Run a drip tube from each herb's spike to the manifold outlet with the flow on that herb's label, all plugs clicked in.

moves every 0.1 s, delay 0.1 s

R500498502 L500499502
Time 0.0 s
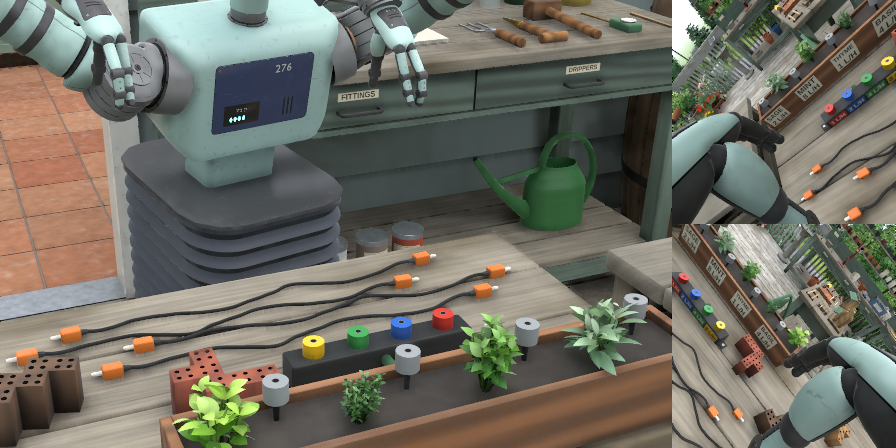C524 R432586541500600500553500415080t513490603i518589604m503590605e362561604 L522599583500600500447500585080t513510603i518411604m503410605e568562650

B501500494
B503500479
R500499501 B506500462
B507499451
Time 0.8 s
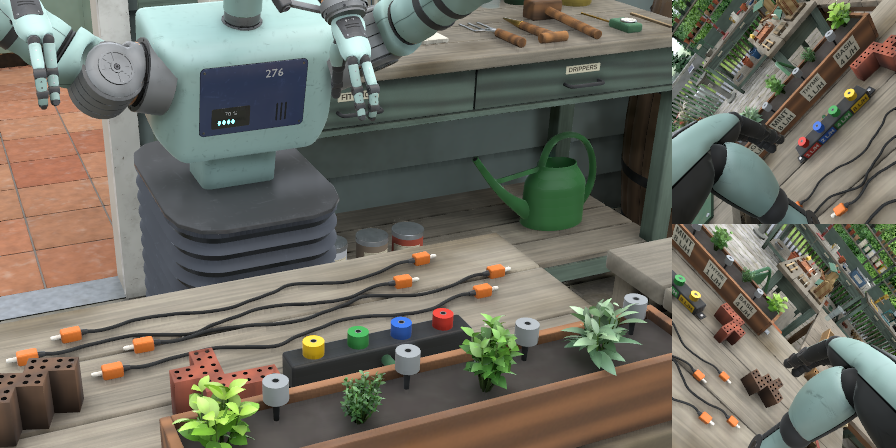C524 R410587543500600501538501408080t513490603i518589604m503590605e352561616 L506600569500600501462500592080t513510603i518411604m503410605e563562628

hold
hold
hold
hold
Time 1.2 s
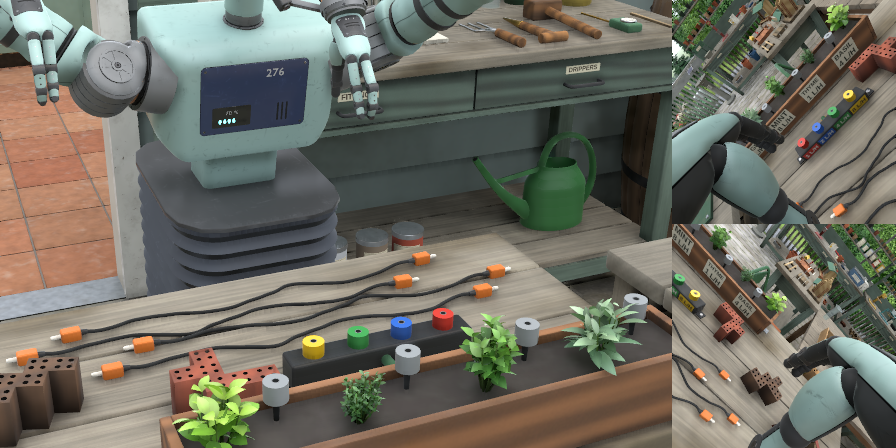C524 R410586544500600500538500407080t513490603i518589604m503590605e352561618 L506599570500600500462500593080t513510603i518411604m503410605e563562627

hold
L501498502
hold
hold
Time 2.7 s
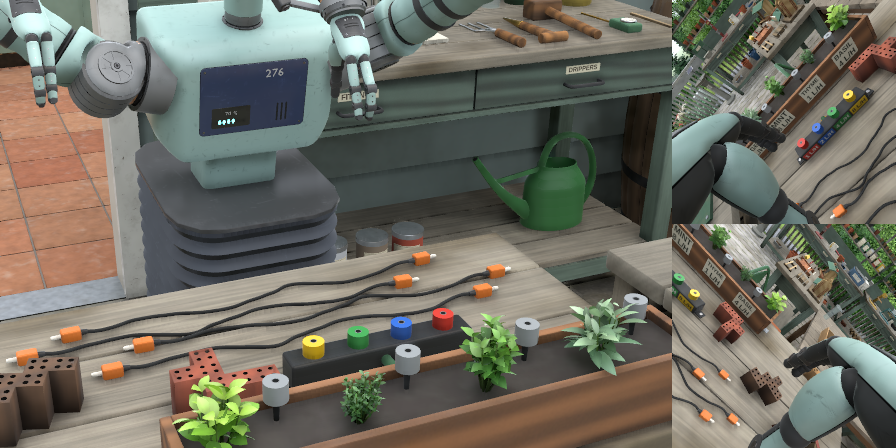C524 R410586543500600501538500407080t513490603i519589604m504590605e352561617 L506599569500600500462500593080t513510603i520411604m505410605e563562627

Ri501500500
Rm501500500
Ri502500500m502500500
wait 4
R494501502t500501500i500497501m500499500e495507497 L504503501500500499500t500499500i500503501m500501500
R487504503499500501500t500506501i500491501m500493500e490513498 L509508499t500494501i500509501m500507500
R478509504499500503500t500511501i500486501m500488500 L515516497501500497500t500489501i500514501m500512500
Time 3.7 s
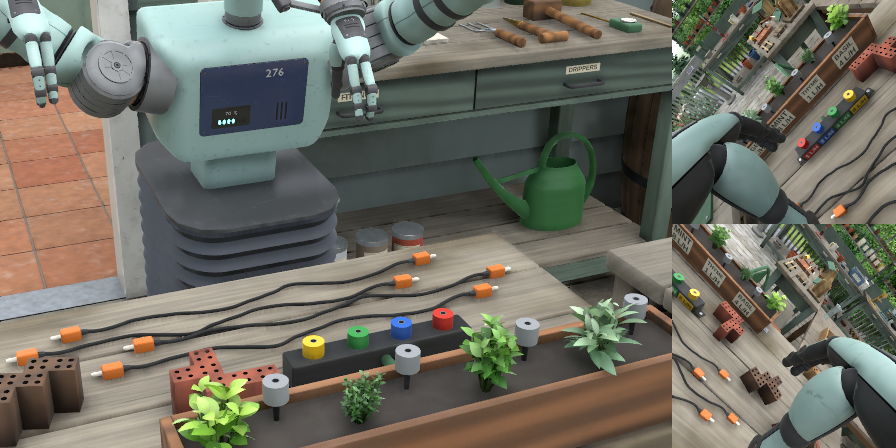C524 R409587543500600500538500407080t513490603i520588605m505589605e351562617 L507600569501600500462500593080t513510603i520412605m505411605e563563627

R470514504499500504500t500515501i500488500m500488500e490511514 L521522496502499496500t500485501i500512500m500512500
R469518502498500505500i500497500m500489500e489514513 L526527495502499495500t500491500i500501499
R473522499498499506500t500504500i500496500m500495500 L528529494502499495500t500487500i500504500m500506500
R487527492498499505500i500500499m501500500 L527529494502499495500t500498500i500502500m500502500
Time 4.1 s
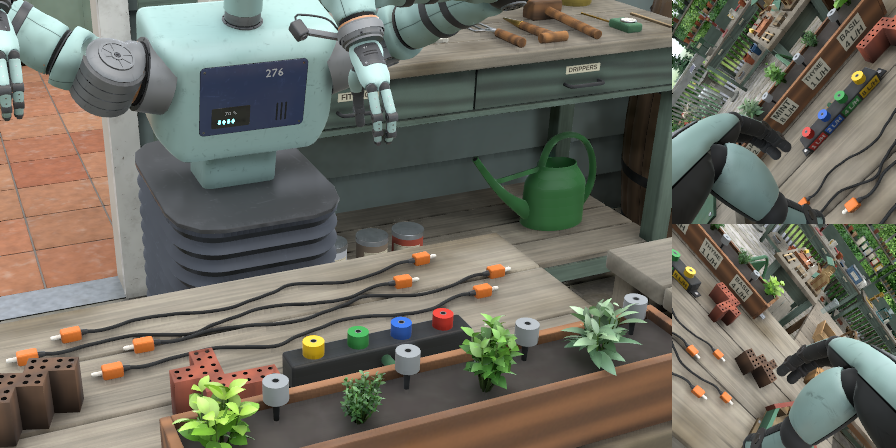C524 R397593544495600498538500408058t513504605i520574606m505576605e346568623 L515610567506600503461500592059t513496605i520425605m505424605e568569627

R503530486498500505500t500510500i500494500m500497500 L526526494502500495500t500493500i500504500m500503500
R517533480498500505500t500502500i500499500m500498500 L524523494502500495500t500502500
R527534477498500504500t500508499i500495500m500495499 L523522495502499495500m500502500
R531535476498500503500t500497500i500501500m500499500 L522521495501499496500
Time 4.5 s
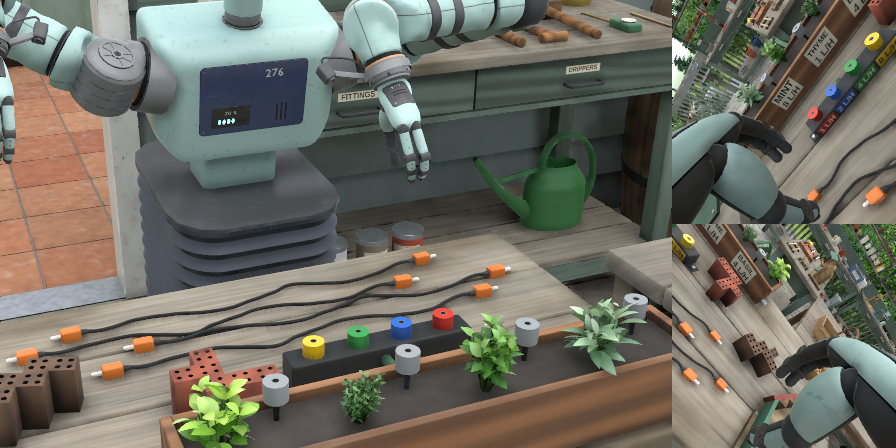C524 R396607537488599495539500408049t513510605i520571605m505572605e346570618 L527622564514599506461499592050t513490605i520428605m505427605e573577627

R531535476498500503500t500497500 L521520496501500496500
R531535476498500503500 L521521496502500496500
R531535475498499503500 L522521496502499496500
R531535475497499504500 L522520495501499496500
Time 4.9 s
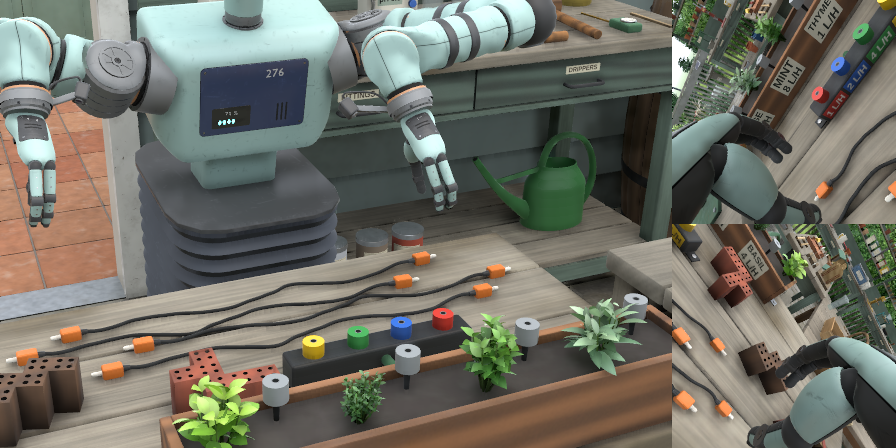C524 R409623526483598494539501408051t513508605i520571605m506571605e348581595 L536632562520598509460499592052t513493605i520428605m505428605e576583627

R531535475497500504500 L522521495501500496500
R532535476498500503500 L522523496501500495500
R531535477498500503500 L521524496501500495500
R527533480497500504500 L518524497501500496500
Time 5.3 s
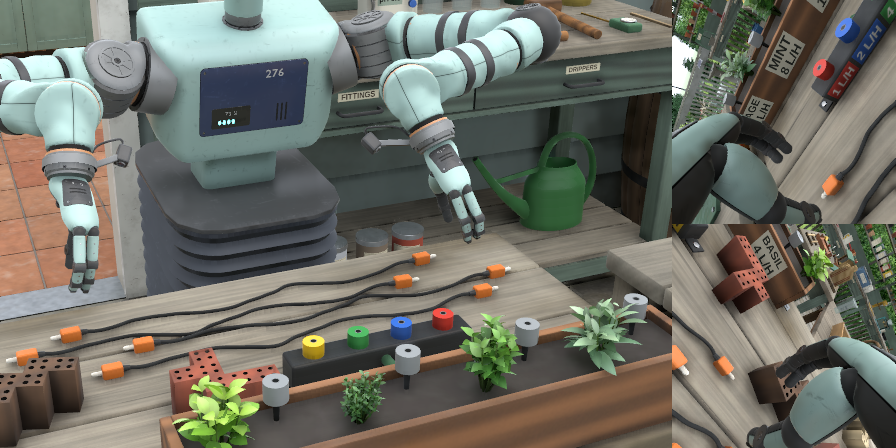C524 R423640515478597491540501408051t513508605i520572605m506571605e357602575 L546642559526596512459500591052t513493605i520428605m505428605e579590628

R522528483 L515523498501499497500
R515520488498500502500 L510517499501499498500
R509512493 L506511500
R504505498 L502505501500500499500
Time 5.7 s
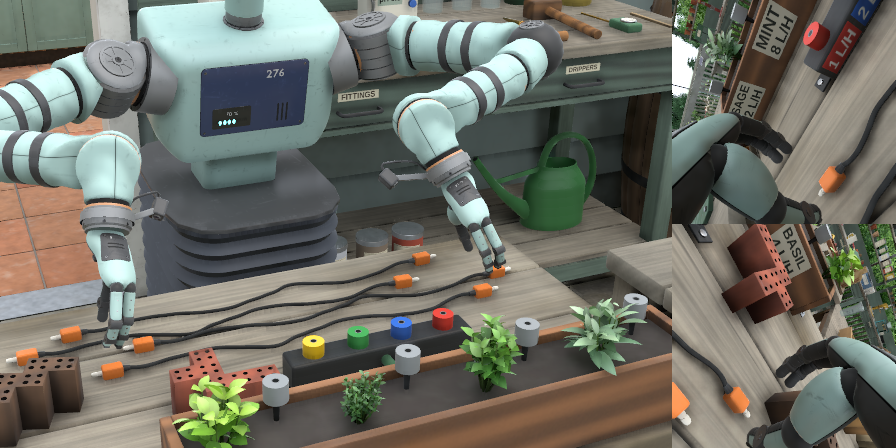C524 R432652507474596489540500408051t513508605i520572605m506571605e367613566 L553652557530594514459500591052t513493605i520428605m505428605e580596628

R501500501 L500500501
hold
hold
hold
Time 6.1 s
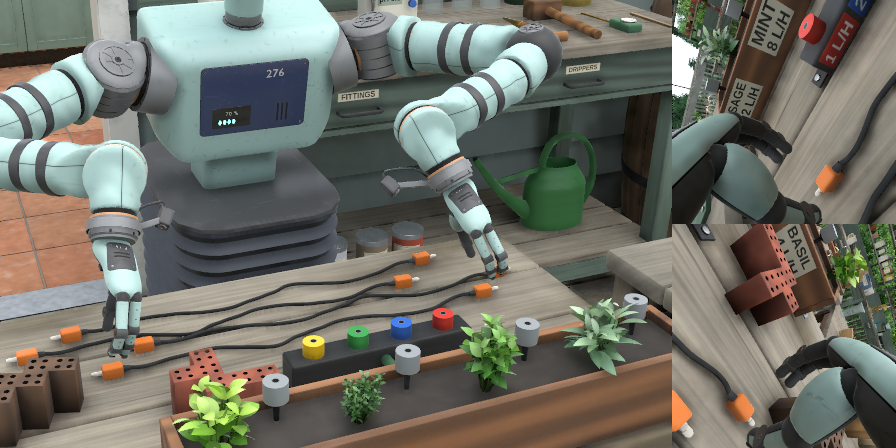C524 R433654506474596488540500408051t513507605i520572605m506571605e368615565 L554654557531594514459500591052t513493605i520428605m505428605e580597628

hold
R500497501
R500496502 L500497502
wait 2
L500498501
hold
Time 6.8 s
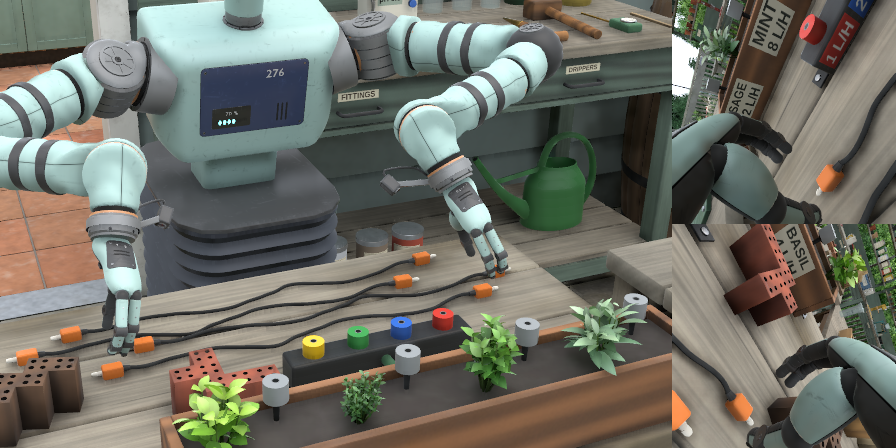C524 R433654506473596488540500408051t513507605i520572605m506571605e368615565 L554654557531594514459500591052t513493605i520428605m505428605e580597628

R500500501t500505500i500495500m500495500 L500500501500501500500t500496500i500505500m500505500
R500504501 L500504501500502500500
R500510501i500495500m500495500 L500510501500502500500t500496500i500505500m500505500
R500515501500500501500t500504500i500495500m500495500 L500516501500502500500t500496500i500505500m500505500
R500517501t500504500i500495500m500495500 L500517501499502500500t500496500i500505500m500505500
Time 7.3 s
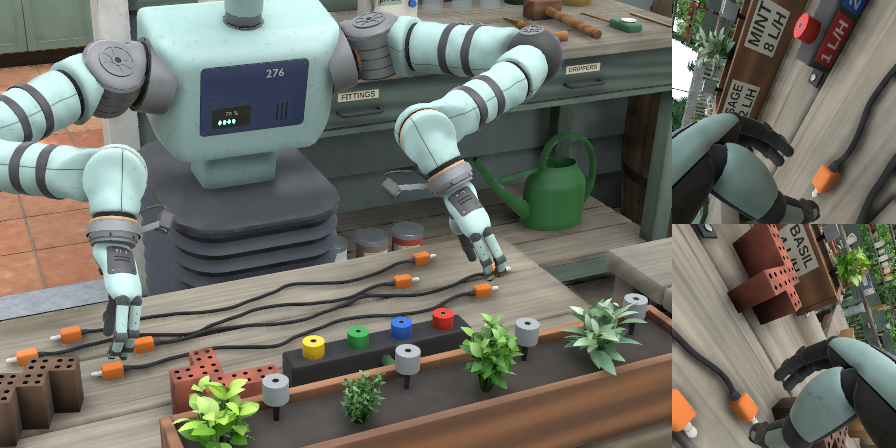C524 R433656506474596488540500408042t513512605i520567605m505567605e368616565 L554656557532594514460500592044t513489605i520433605m505433605e580599628

R500517501t500504500i500495500m500495500 L500516501t500496500i500505500m500505500
R499512501t500504500i500495500m500495500 L500512501500501501500t500496500i500505500m500505500
R499507501t500504500i500495500m500495500 L500508501t500495500i500505500m500505500
R500503501t500505500i500495500m500495500 L499504501t500495500i500505500m500505500
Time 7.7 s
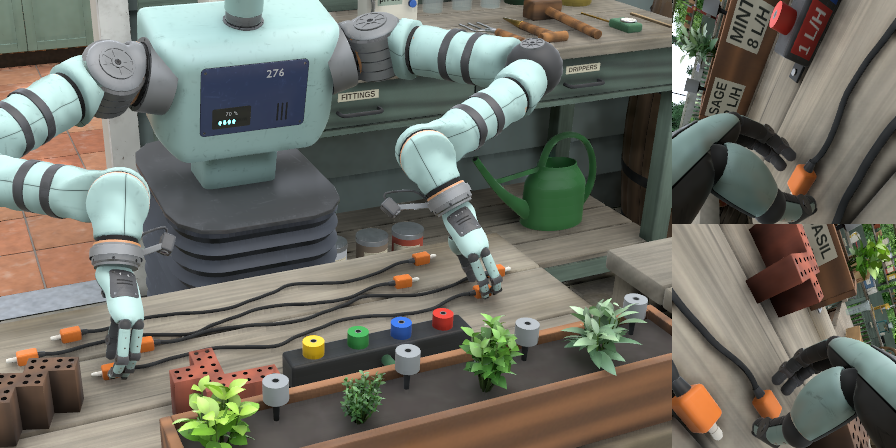C524 R433664506473595488540500408032t513516605i520561605m505560605e368620566 L554664557531594513463500593033t513485605i520439605m505439605e580603628

R500500501t500505500i500495500m500495500 Lt500495500i500505500m500505500
Rt500505500i500494500m500495500 Lt500495500i500505500m500505500
Rt500505500i500494500m500495500 Lt500495500i500505500m500505500
Rt500505500i500494500m500495500 Lt500495500i500505500m500505500
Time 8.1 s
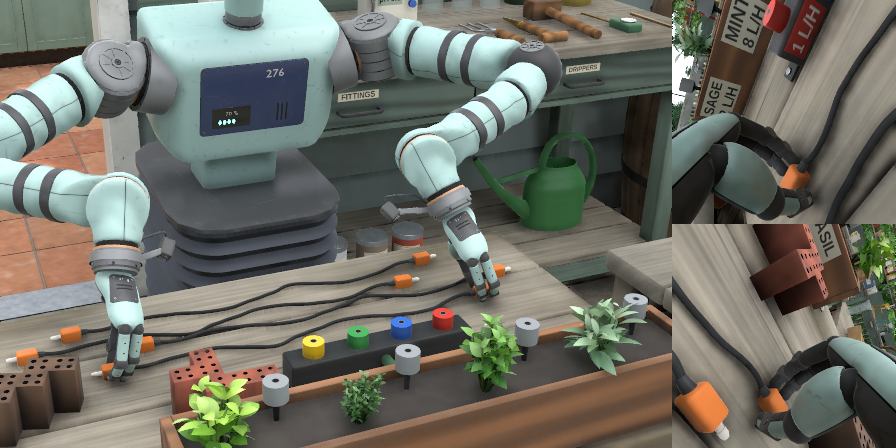C524 R433665506473596488540500408020t513521605i520555606m505554605e368620566 L554665557531594513463500593021t513479605i520445605m505445605e580604627

Rt500505500i500494500m500494500 Lt500495500i500505500m500505500
Rt500501500i500493500m500494500 Lt500494500i500506500m500505500
Rt500508498i499496498m500497498 Lt500498499i500501499m500501499
Rt501517494i499493496m499494496 Lt500490497i499504498m500504498
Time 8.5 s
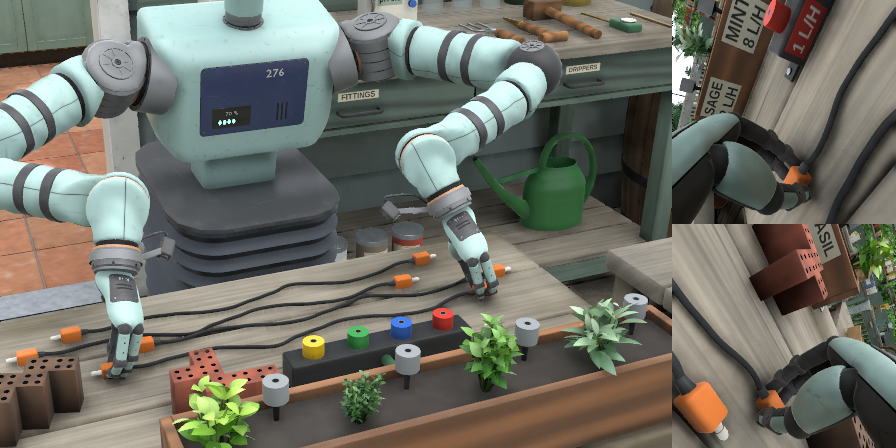C524 R433665506473596488540500408013t513524605i520550606m506549606e368620566 L554665557531594513463500593013t513475605i520449606m505450606e580604627

Rt502525490i498491495m499492494 Lt501482494i499508497m500507496
Rt502518494i499493497m499494497 Lt502477491i498511496m499510495
Rt502515495 Lm499511495
Rm500493497 Lt502481493m499510495
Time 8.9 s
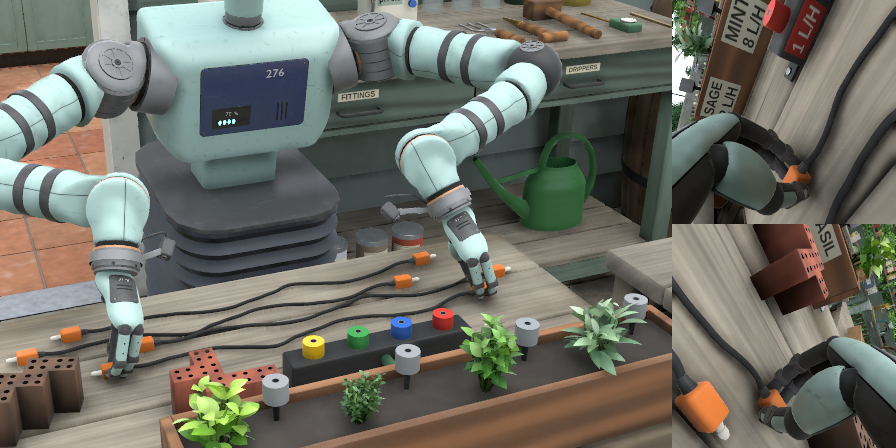C524 R433665506473596488540500408011t513526604i520550605m505550605e368620566 L554665557531594513463500593011t513473604i520450605m505450605e580604627

R500496501500501499500 L501496501t501485495i499508497m500508496
R500490501500501498500 L501490501499499501500
R500480501499502496500 L500480501497498502500m500508497
R500470501499503494500 L500470502495498504500
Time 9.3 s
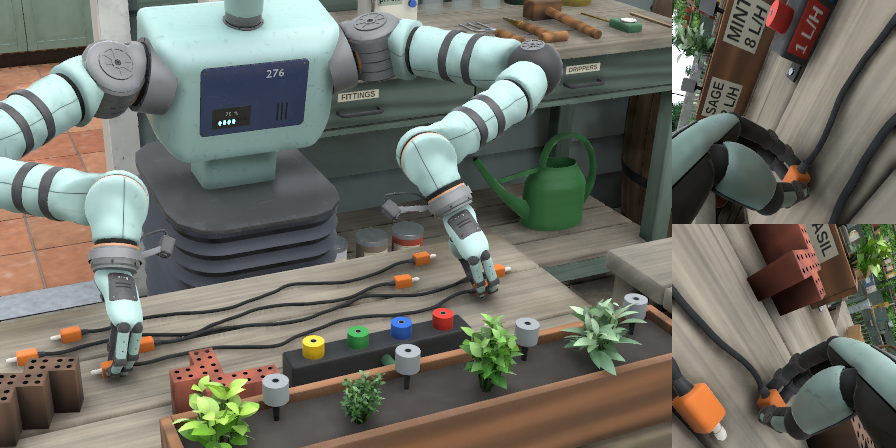C524 R433664506474596489539500408011t513526604i520550605m506550605e368620566 L554663557531594513462500593011t513474604i520450605m505450605e581603628

R501464501499504492500 L501464502494497506500
R502462501499506489500 L501464501492496508500
R504466500498507486500 L500469500491495510500
R506474499498508485500e498491501 L500477499490494511500
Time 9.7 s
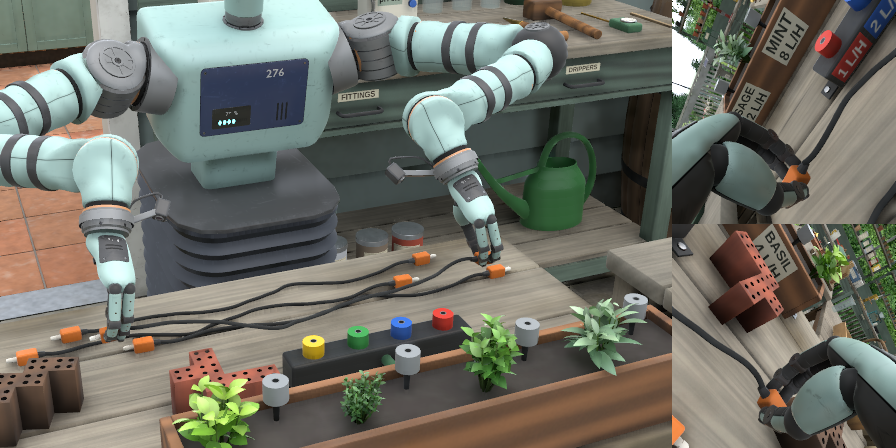C524 R434650506486598488533494406011t513526604i520550605m506550605e366613567 L554650557522597505458505590011t513473604i520450605m506450605e583597633

R508480499498508485500 L500484498489494511500
R510483499498508484500 L500488498489494511500
R510485500498508483500 L500489498489494512500
R509486500498508484500 L500490498489494512500
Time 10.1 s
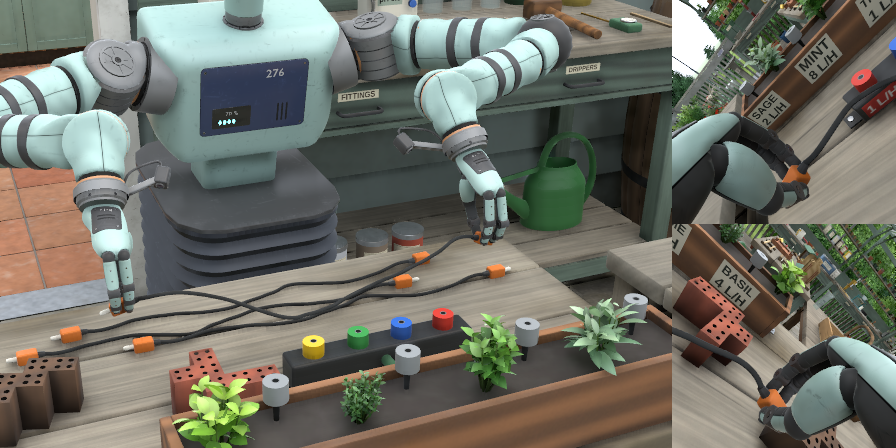C524 R438640505507599486518485403011t513526604i520550605m506550605e364611568 L553642555506599490448511585011t513473604i520450605m506450605e586596638

R509486499497508484500 L499490498488494511500
R510486499497508483500 L499490498488493511500
R510486499498508483500 L499490498489493512500
R510486499498509484500 L499490498489494512500
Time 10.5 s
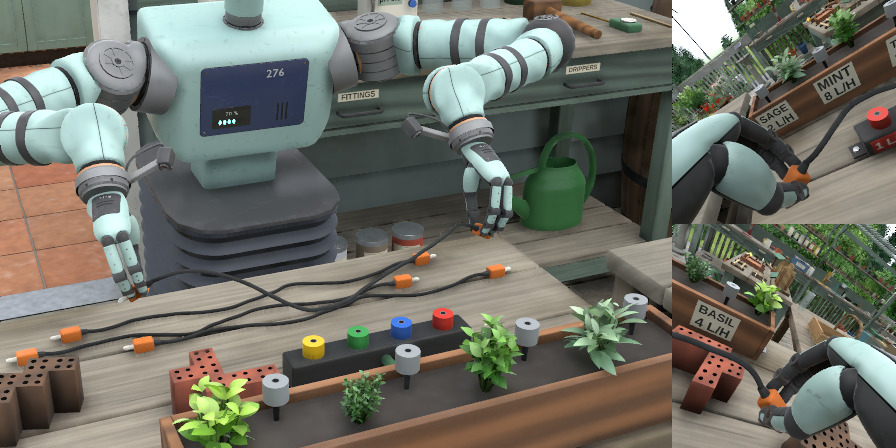C524 R443635504530593480501479402011t513526604i520550605m506550605e363612569 L552638553490596472438516577011t513473604i520450605m506450605e588597643

R512486499497509484500 L498491497488494511500
R516487498497508484500t502516494i498492497 L498493497488494511500
R524488496498507485500t502515495 L495495496489495511500
R532490494498507486500t502517494i498491497m499492496 L492496495490495510500
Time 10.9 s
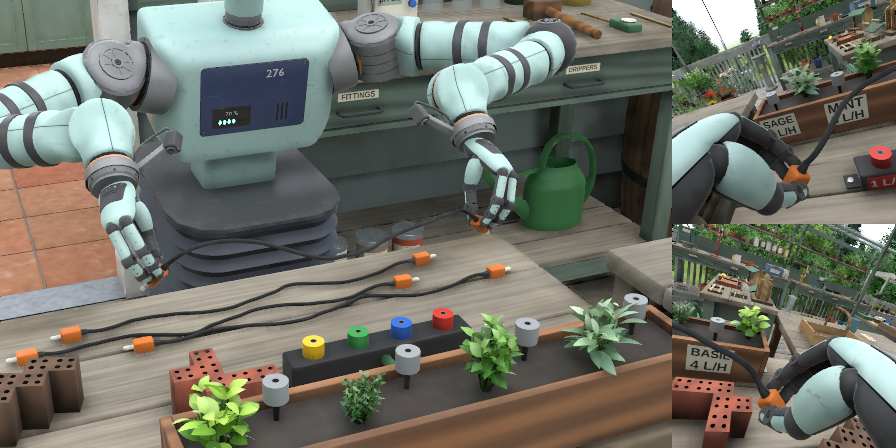C524 R449629502549583473483478404011t513526604i520550605m506550605e365615567 L551635551478586455428517568011t513473604i520450605m506450605e590600646

R540491492498507487500t502519493i498490497m499491496 L491499494491495510500
R546491490498507487500t503521492i498489496m499490495 L489501493491495510500t502485495m499509496
R549492489498506487500 L487501492491495509500
R550492490497506487500 L487501492491495509500
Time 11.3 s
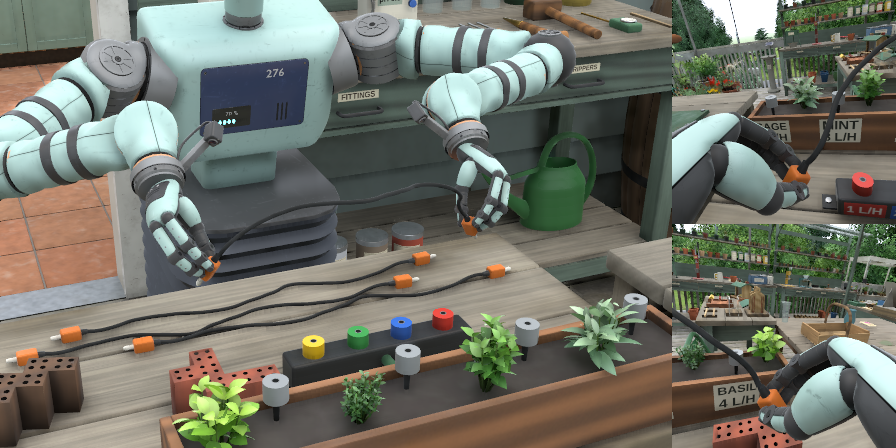C524 R466625498561571465469481407011t513526604i520550605m505549605e381623560 L547634547469575441421514559011t513474604i520450605m506450605e590605645

R551492490497507487500e553510489 L486501493491495509500
R551492490498507488500 L486502493491495508500
R550492489498506488500 L487502492491496508500e491531489
R549493488497506487500 L487502491491496509500e489538490
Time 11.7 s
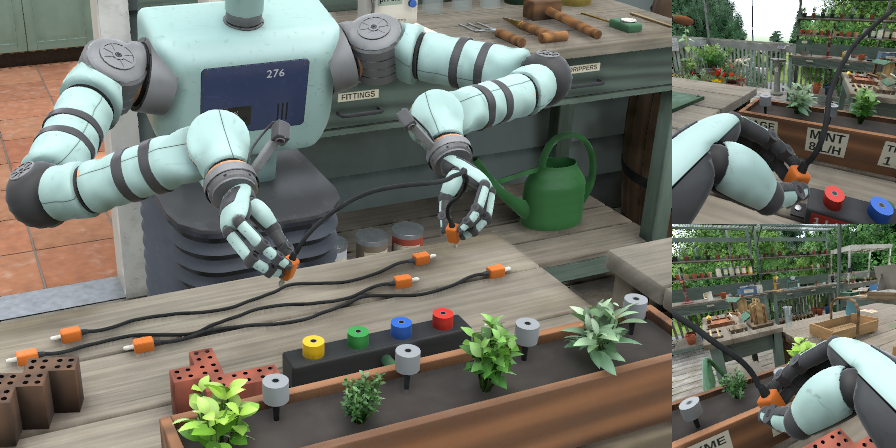C524 R489622493570557457456486411010t514526604i520550605m505549605e404628555 L541635543465562429415510551011t514474605i520450605m505451605e587612640

R547495485497507487500 L489503488491495509500t502482494i498509497e486538489
R542498480498507487500 L492504481491495509500t502480493i498510497m499510495e483537487
R533501475498506488500 L495506476491495508500t502478491i498511496m499511494e480537487
R523504472498506489500 L499507473492496507500e477536488
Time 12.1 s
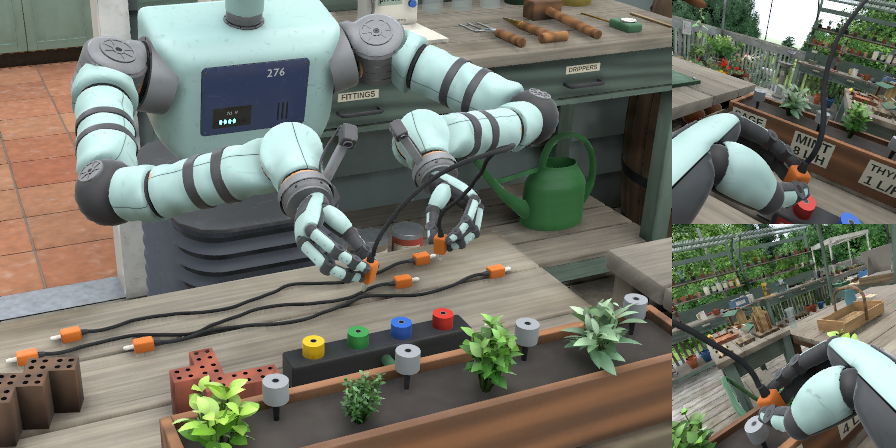C524 R509620486574544450447492415010t514526604i520550605m505549605e426626556 L537636537463549421411505545011t514474605i520450605m505451605e582628635

R515504474498505491500e535490510 L501506474493497506500t502478492m500510495e477531490
R508503482498503494500e527494509 L501504481495497504500e481524492
R502502489499502497500e517495506 L501502489497498502500e486516494
Rt501519493i498490496m500492496e509496503 L500499495t501481493i499510497m500509496e493507497
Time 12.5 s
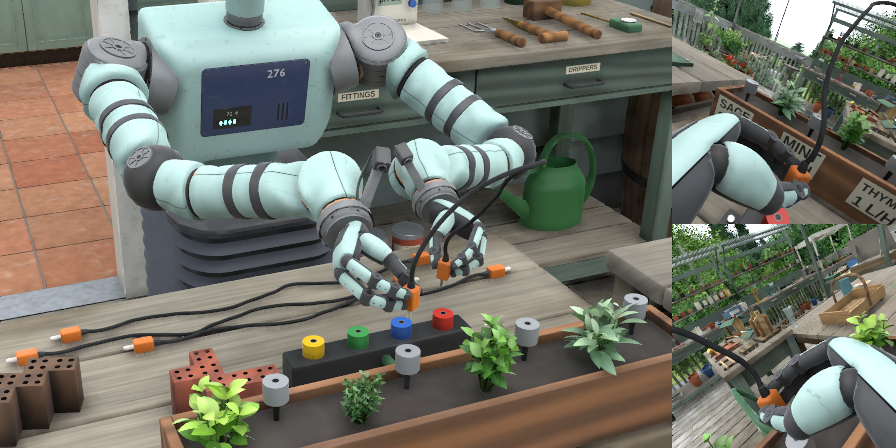C524 R519621475576532443440499420010t514526604i520550605m505549605e440622560 L537639526463536414408500540010t514473604i519450605m505451605e573641631

Rt501515495i499492497m500494498 Lt501485495i499508497m500507497
hold
R498499501500500499500
Rm499493497 Lt501484495
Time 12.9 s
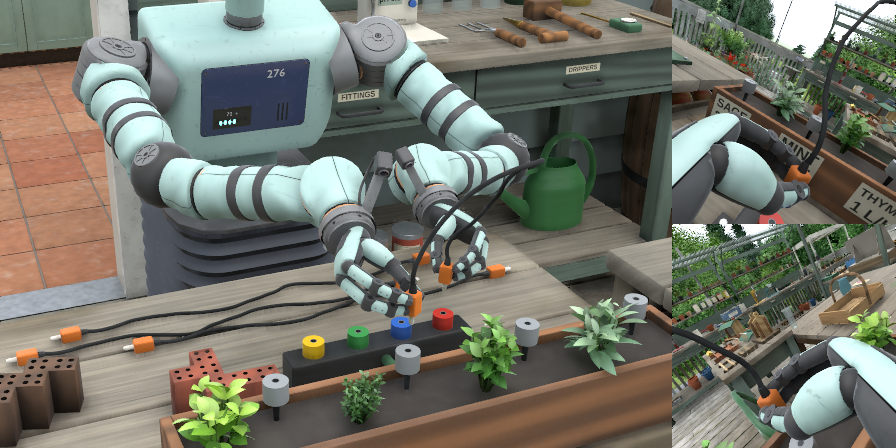C524 R520622473576530442439500421011t513526604i520550605m506550605e442622560 L537639523464534413408500539011t514474605i520450605m506451605e571643630

hold
hold
hold
R498498502
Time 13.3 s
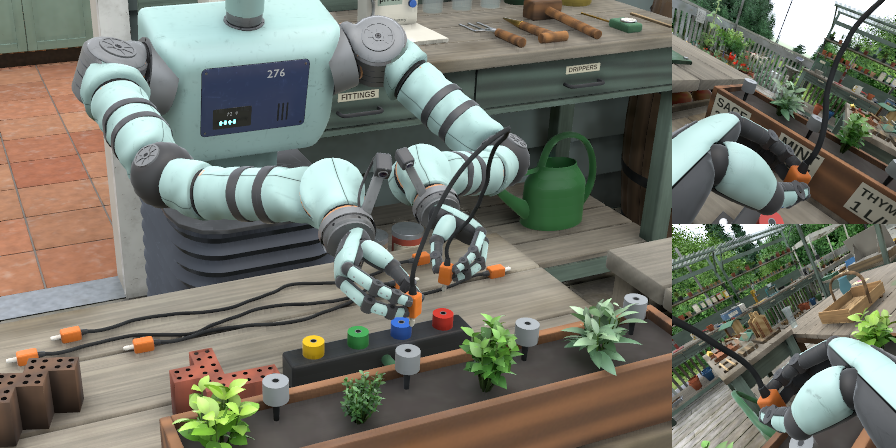C524 R519622472576530442439500421011t513526604i520550605m505550605e442622560 L537640523464534413408500539011t514474605i520450605m506451605e571643630

L498498501
R498498502
hold
hold
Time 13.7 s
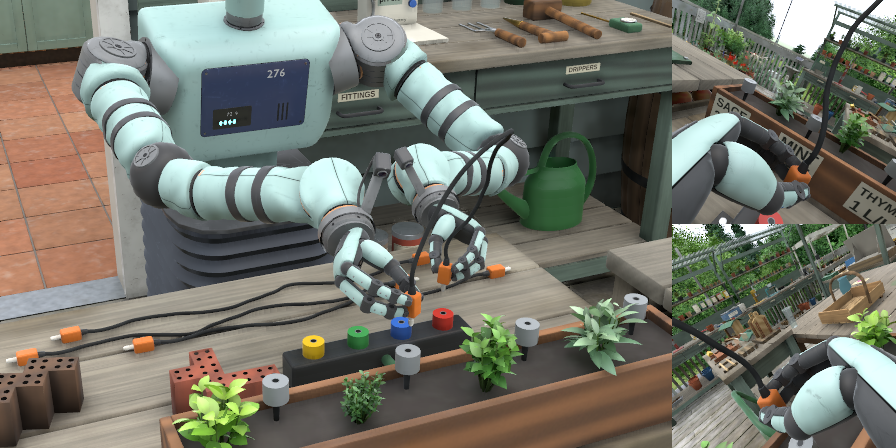C524 R519622472576530442439500421011t513526604i520550605m505550605e442622560 L537640523464534413408500539011t514474605i520450605m506451605e571643630

hold
hold
hold
R498502502 L500503501
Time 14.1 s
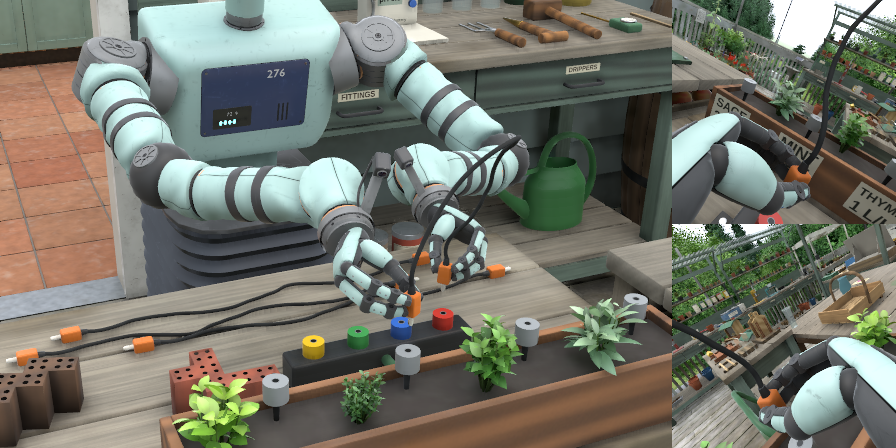C524 R519622472576530442439500421011t513526604i520550605m505550605e442622560 L537640523464534413408500539011t514474605i520450605m506451605e571643630

R498507501 L500507501499500499500e495510503
R498510501 L499510501498500498500e493514504
R498510501 L500510501498500498500e494512504
R498508501e505506504 L500508501e494510503
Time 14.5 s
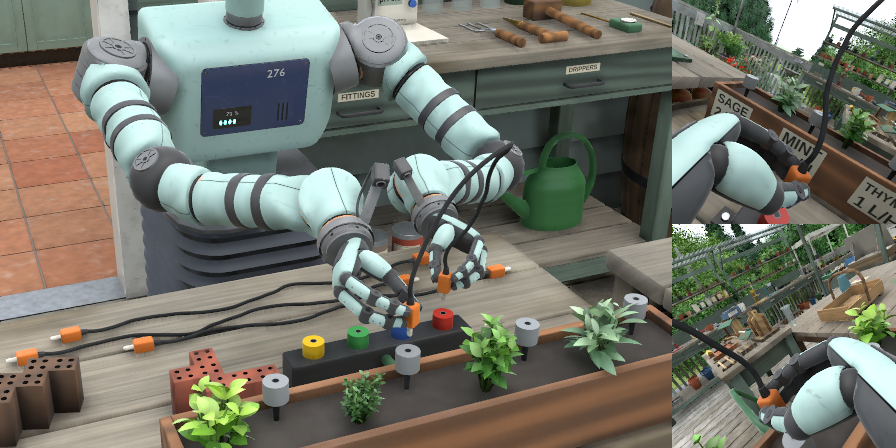C524 R519626472576529442439500421011t513526604i520550605m505550605e441623561 L537644523464533413408502539011t514474605i520450605m506451605e569647631

R498505502e506505504 L499506501e494509502
R499504502e504503503 L499505501e493509501
R499503502 L499504501e494509501
R498504501 L499503501e494508501
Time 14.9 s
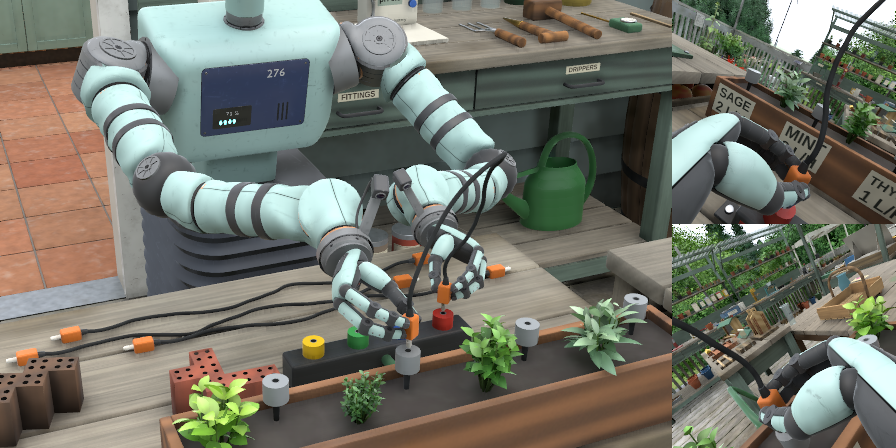C524 R519629472576530442439500421011t513526604i520550605m505550605e442626562 L537647523464533413408503539011t514474605i520450605m506451605e567651633

R498503501 L499503501e494506501
Le496504500
hold
L500499500t501482494m499509496
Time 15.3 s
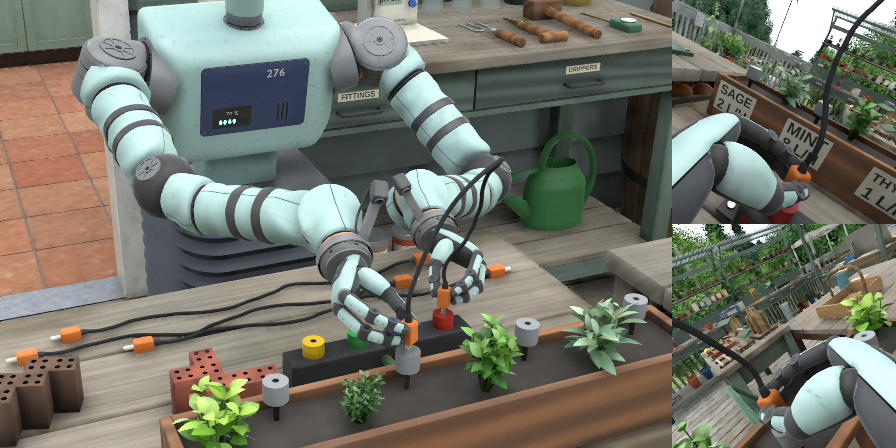C524 R519631472576529442439500421011t513526604i520550605m505550605e442627562 L537648524464533413408503539011t514474605i520450605m506450605e565654634

Rt502517495i498490497m499491496 Lt501480492i499509497m499510495
Rt502519493i498489496m499490495 Lt501478491i499510496m499511494
R499499502t503521492i497488495
Rt503526488i497485494m500487493 L499499501t502476490i497512496m498512494
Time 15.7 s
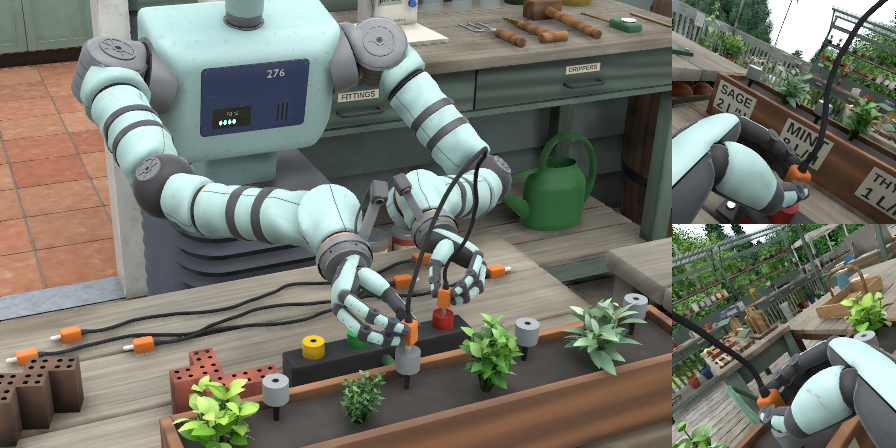C524 R519631472576529442439500421011t513526604i521550606m505550605e442627562 L537648523464533413408503539010t514474604i521450605m506451605e565654634

R500501501t506539477i496479489m499480488 L499501500t503469485i496515494m498515492
R501504501t507541473i495477487m498479486 L499504500t503467483i497516493m499516491e493506500
R501506501t506542472i495475487m497477486 L498506500t504464480i497519491m500518490e490510501
R501507502t506541473 L497507500t505461476i496522489m501520488e491509501
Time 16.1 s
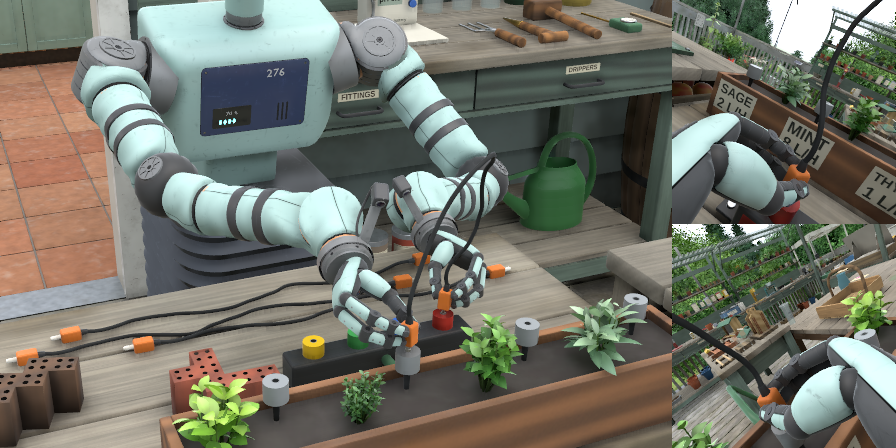C524 R519631472576529442439500421009t514528604i520550605m506550605e443627562 L537649523464533413408503539009t514473604i521450605m502451605e564655634

R501508502e507504504 L497508499t506458472i494522489m502522487e491508501
R502510501e508505505 L497509499t505458472m500522486e491509501
R503512500 L497511499t504459473i495524488m499523486e491509501
R503514500 L497513498t505459472m499523486e491509501
